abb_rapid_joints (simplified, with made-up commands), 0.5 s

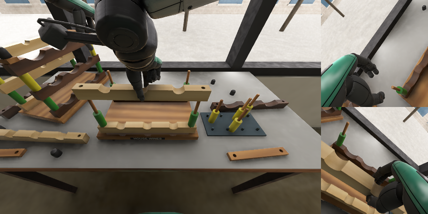R joints 147 17 -106 112 88 -76 95, 464 51 980, 2 -1 -100, 100 0 2, 22, tips 15 28 124, 23 65 126, 6 65 126, -10 43 56, -22 42 51. L joints 116 48 -72 80 88 -80 7, 640 222 1058, 0 0 -100, -90 44 0, 40, tips 15 -19 124, 23 -74 125, 6 -75 126, -10 -41 66, -22 -39 59. Torso joints 147. Base. Head 0 30. Camera 202 0 1185, 70 0 -71, 0 -100 0
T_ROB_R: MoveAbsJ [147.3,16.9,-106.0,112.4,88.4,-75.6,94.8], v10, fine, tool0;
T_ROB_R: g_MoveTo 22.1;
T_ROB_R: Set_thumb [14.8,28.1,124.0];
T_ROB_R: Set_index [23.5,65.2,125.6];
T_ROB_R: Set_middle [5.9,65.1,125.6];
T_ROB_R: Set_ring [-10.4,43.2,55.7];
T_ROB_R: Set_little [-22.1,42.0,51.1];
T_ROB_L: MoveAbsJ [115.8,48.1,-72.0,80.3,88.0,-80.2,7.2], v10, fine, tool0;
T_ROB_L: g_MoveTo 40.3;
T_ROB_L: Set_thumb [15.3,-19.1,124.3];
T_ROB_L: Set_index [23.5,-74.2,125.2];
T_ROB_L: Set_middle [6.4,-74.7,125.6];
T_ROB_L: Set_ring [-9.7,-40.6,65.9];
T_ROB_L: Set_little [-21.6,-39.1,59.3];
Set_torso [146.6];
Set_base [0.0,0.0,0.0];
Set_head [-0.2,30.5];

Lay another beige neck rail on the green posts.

T_ROB_R: MoveAbsJ [146.5,16.2,-107.1,113.2,86.5,-75.2,96.7], v30, fine, tool0;
T_ROB_R: g_MoveTo 7.3;
T_ROB_R: Set_thumb [17.1,51.4,115.6];
T_ROB_R: Set_index [21.6,53.1,121.4];
T_ROB_R: Set_middle [5.5,53.2,121.0];
T_ROB_R: Set_ring [-10.1,42.6,55.7];
T_ROB_R: Set_little [-21.4,41.2,50.8];
T_ROB_L: g_MoveTo 39.9;
T_ROB_L: Set_thumb [15.2,-19.1,124.3];
T_ROB_L: Set_index [23.4,-74.0,125.2];
T_ROB_L: Set_ring [-9.7,-40.8,66.1];
T_ROB_L: Set_little [-21.4,-39.5,58.9];
Set_base [0.0,-0.1,0.0];
Set_head [-0.2,30.4];
